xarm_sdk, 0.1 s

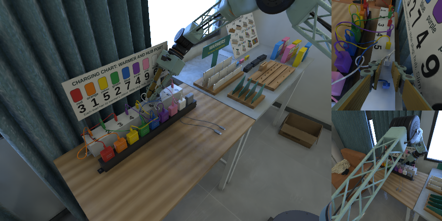R 1030 208 120, 6 69 -72, 100 -5 4, 29. Camera 370 715 744, 55 -51 -66, -69 -72 -2
arm.set_servo_cartesian([1029.5, 207.7, 120.1, 176.8, -44.0, 89.5])
arm.set_gripper_position(139)

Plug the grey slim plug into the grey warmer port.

arm.set_servo_cartesian([1028.3, 188.6, 140.4, 176.9, -44.0, 89.5])
